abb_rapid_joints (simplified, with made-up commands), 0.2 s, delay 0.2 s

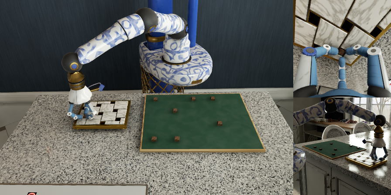R joints 44 62 -43 63 41 69 -61, 326 -539 26, 1 0 -100, 92 -39 1, 21, tips 0 -19 132, 16 9 132, -16 9 133. Torso joints 523. Base. Camera 1227 -547 694, -79 25 -56, 33 94 -5
MoveAbsJ [43.5,62.0,-42.9,62.6,40.6,68.9,-61.1], v10, fine, tool0;
g_MoveTo 21.5;
Set_thumb [0.0,-19.4,132.2];
Set_index [16.3,9.2,132.5];
Set_middle [-15.8,8.9,132.5];
Set_torso [522.9];
Set_base [0.0,0.0,0.0];

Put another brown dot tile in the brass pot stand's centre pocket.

MoveAbsJ [43.0,62.2,-44.3,62.5,41.6,69.6,-61.5], v30, fine, tool0;
g_MoveTo 25.9;
Set_thumb [0.0,-21.1,132.2];
Set_index [18.4,10.1,132.4];
Set_middle [-17.8,10.7,132.4];
Set_torso [524.2];
Set_base [0.2,-0.2,0.0];
